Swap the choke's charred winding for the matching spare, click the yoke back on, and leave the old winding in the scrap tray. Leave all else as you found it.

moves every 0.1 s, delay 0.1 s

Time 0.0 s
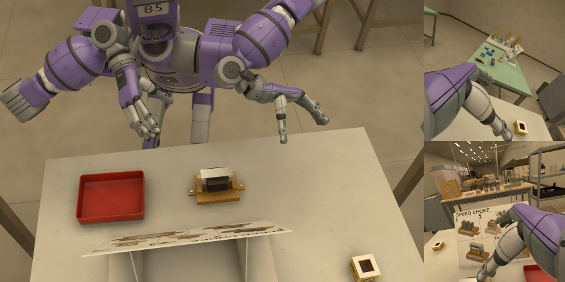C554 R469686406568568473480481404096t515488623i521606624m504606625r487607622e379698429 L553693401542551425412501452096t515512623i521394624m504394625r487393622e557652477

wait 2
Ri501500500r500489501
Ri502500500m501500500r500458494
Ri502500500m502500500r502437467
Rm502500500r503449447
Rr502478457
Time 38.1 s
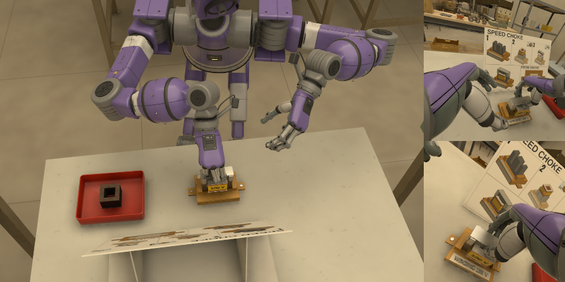C554 R501739400501600497512497401021t518528624i529564625m511564625r490543556e429718447 L536716416429569491487500599068t515495625i524412625m506412625r490460566e623708490

R503519501
R503521501
R503523501
R501500498500500500500
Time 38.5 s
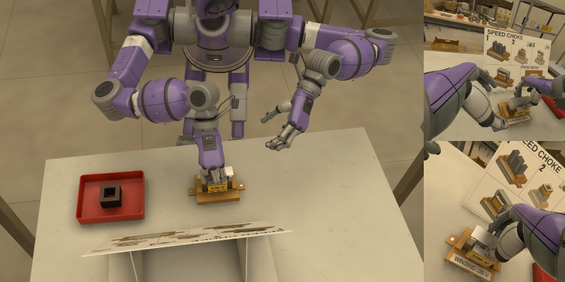C554 R501739400502600497512497401021t518528624i529564625m511564624r490543555e429718447 L536716416429569491487500599068t515495625i524412625m506412625r490460566e623708490

hold
hold
R501502500500499500500t505550473i491479491m494481490
hold
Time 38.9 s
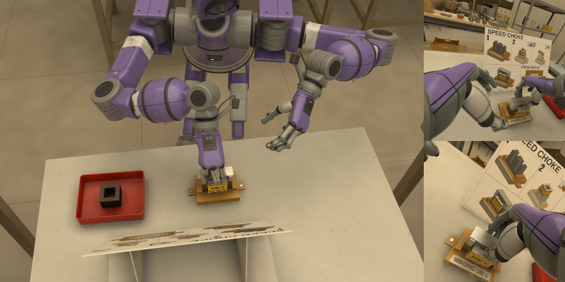C554 R501739399501600497512497401021t517527625i528563625m509563625r490543555e429718447 L536716416429569491487500599068t515495625i524412625m506412625r490460566e623708490

hold
R498501498i496476490m501478489
R497500498
R497498498
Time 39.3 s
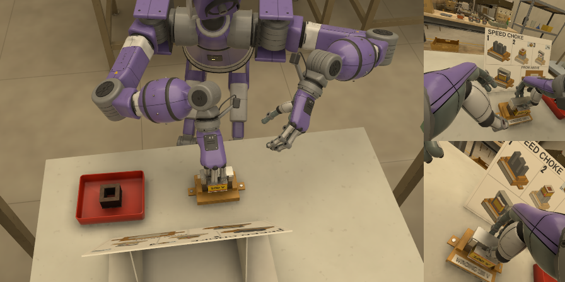C554 R502739400501600497513497401021t515527625i525563626m502563625r490543555e429717447 L536716416429569491487500599068t515495625i524412625m506412625r490460566e623708490

R498497499
R498495499t506549473m504478488
R498494499
R498493499
R498491499t505549473m506477487
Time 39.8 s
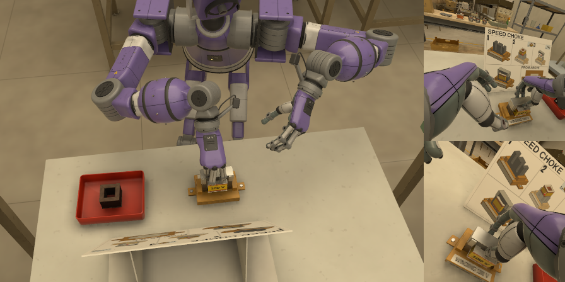C554 R502739399501600498513498401021t515527625i526563626m499563624r490543555e429717447 L536716416429569491487500599068t515495625i524412625m506412625r490460566e623708490

R499499500500500500500
hold
Rt503549473i493476489m499480490
hold
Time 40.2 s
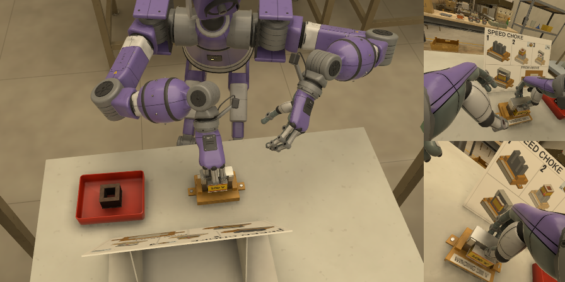C554 R501739399501600498513498401021t516527625i524563626m508563624r490543555e429717447 L536716416429569491487500599068t515495625i524412625m506412625r490460566e623708490

hold
hold
R498498499499502500500t502541481i504479492m499483492
R498499499t500517496i502492498m500493498
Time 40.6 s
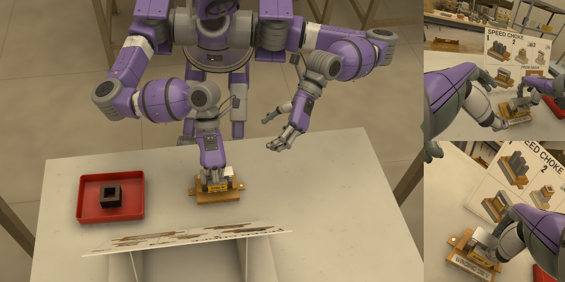C554 R502739400501600497513497401021t515527625i518563625m506563624r490543555e429717447 L536716416429569491487500599068t515495625i524412625m506412625r490460566e623708490

Rt500499500i499500500m501500500
R499498499i496501500m500501500
R498493499t499499500i498502500m500502500
R498486500500499500500t499500499i498503499m500502499
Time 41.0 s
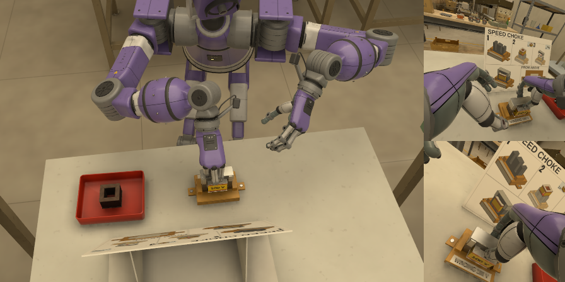C554 R501738399501600497512497401027t515523625i518565625m506565625r490543555e429716447 L536716416429569491487500599068t515495625i524412625m506412625r490460566e623708490

R494476498498499499500t500497499i499505500m500505500r500499501
R488470496495500497500t500492499i501512500m500511500r500498505
R477476493491500494500t500488500i501516501m501515501r500497506
R467486490487500492500i503513500r500498507
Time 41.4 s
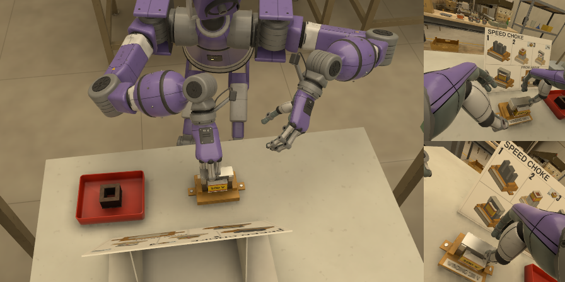C554 R498728398504600492512491401039t515519624i518573625m505573625r490542558e424713448 L536716416429569491487500599068t515495625i524412625m506412625r490460566e623708490

R461495488485500491500t500495500i503506500m501505500r500499506
R461498488485500491500i504501500
R462499488485500491500i503499500
R461499487484500491500r500500501
